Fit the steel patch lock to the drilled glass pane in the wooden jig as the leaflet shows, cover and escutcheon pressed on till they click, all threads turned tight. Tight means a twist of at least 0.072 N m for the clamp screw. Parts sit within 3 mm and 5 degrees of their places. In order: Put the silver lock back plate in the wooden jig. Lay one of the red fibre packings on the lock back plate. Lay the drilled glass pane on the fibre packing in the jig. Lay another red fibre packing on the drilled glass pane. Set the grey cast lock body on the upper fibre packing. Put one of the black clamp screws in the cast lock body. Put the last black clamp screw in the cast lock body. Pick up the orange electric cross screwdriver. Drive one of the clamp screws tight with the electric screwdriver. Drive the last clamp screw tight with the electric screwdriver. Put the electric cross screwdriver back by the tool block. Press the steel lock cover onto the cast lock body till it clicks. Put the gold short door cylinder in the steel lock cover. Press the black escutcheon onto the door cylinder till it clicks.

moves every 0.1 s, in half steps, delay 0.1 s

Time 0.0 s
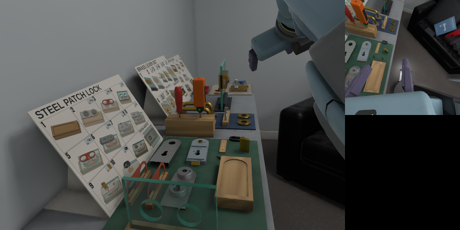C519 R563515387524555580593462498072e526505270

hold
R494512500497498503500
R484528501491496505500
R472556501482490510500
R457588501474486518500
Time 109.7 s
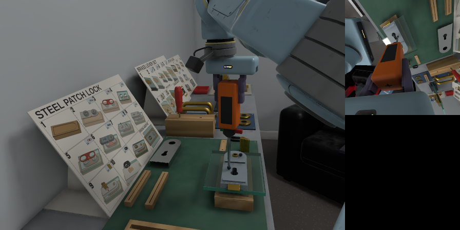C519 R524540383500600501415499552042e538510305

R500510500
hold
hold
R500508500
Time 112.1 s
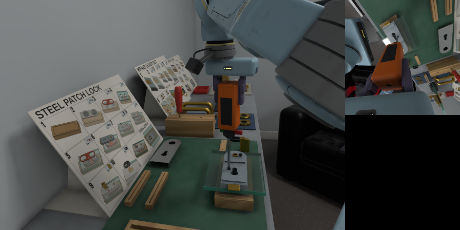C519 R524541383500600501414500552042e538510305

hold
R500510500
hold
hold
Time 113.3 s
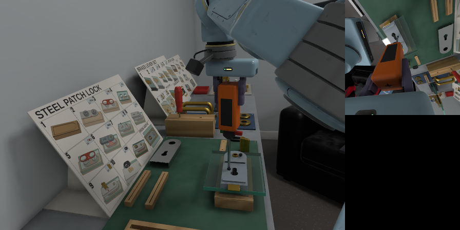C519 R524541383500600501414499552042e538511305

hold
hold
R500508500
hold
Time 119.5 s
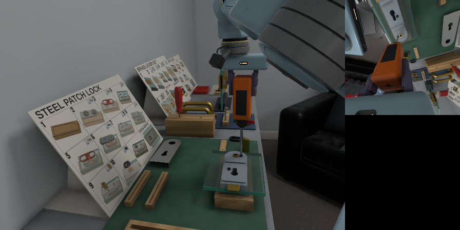C519 R536541397500600501410500543042e538503317

hold
R500510500
hold
hold
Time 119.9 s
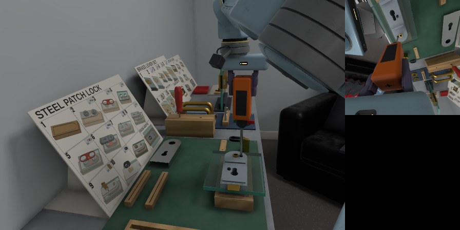C519 R536541397500600501410500543042e537503317

R499508499
hold
R500508500
hold
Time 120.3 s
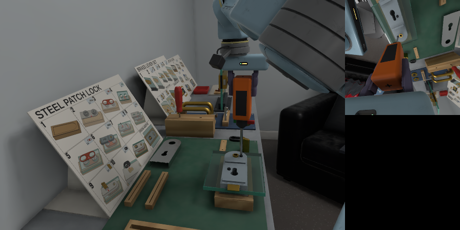C519 R536541397500600501409500542042e537504316

hold
R500510500
hold
hold
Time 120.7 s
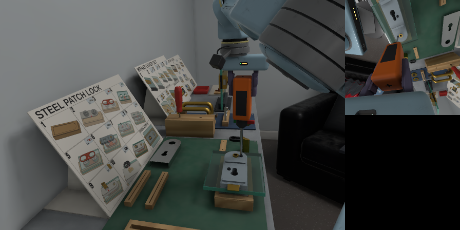C519 R536541397500600501409500542042e538503316

R500508500
hold
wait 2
R500510500
hold
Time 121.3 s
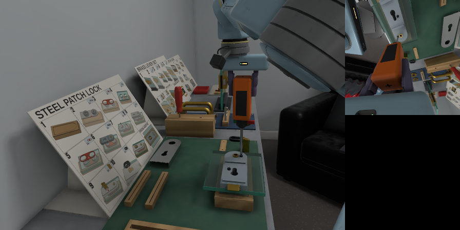C519 R536541397500600501409500541042e538503316

hold
R500508500500502500500
R500506500500498500500
R499502499500494500500
R499496499500490500500
R499484499500488500500
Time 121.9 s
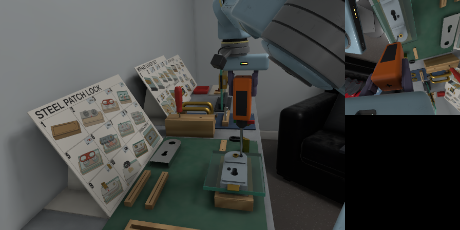C519 R536541397500600501408500538042e538503316

R498470504500488500500
R498468518500482500500
R494472535500474500500
R490484555500464500500
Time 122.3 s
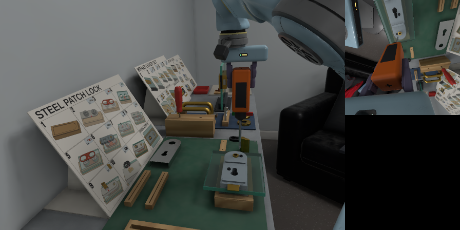C519 R535536400500600501403500526042e542497318

R488494570500456500500e503472567
R487500579500450500500
R487504579500448500500
R487504579501446501500
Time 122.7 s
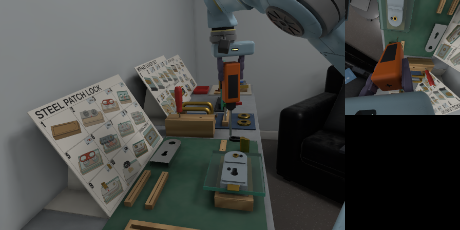C519 R532535415500600500400500492042e543490332

R486502580503448500500e508488578
R487502579501448499500e507496580
R486504580500446500500e511498584
R487504581501448501500e511500584
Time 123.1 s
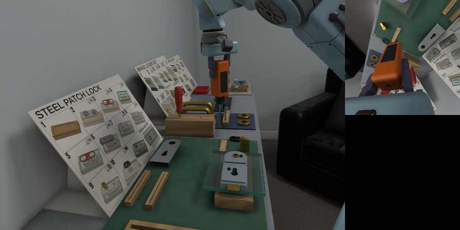C519 R529536432501600500412501453042e546487350

R486502580501448501500e511506584
R486502580500446500500
R487502579501448499500
R486500577501450501500
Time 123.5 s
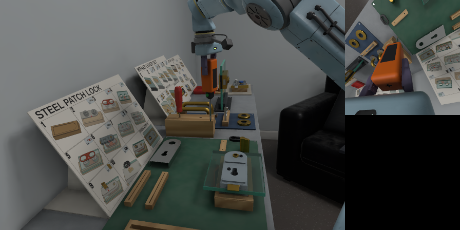C519 R526537450501600499437500422042e548488369

R485500573501452501500
R491502559501462501500
R494502541500474500500
R497498524501484499500
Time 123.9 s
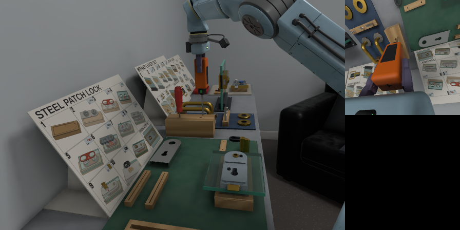C519 R524538464500600500465500406042e552493386

R498500515501490499500
R498500507500494500500
hold
hold
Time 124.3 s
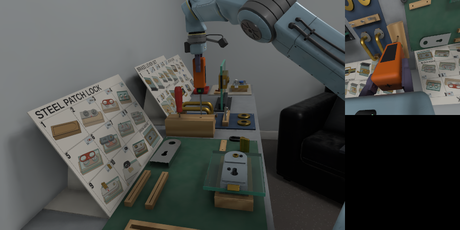C519 R523538467501600500472500404042e553495391

R500498500501500501500
hold
hold
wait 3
R501502501
